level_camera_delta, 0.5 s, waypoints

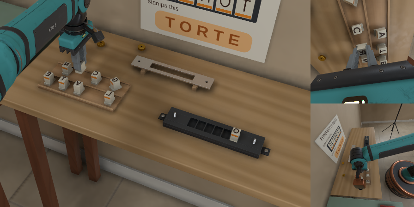R -203 832 986, 0 100 0, -39 0 -92, 21. Camera 897, 2 71 70, 100 -2 0

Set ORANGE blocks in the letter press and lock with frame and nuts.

R583469453500573500494
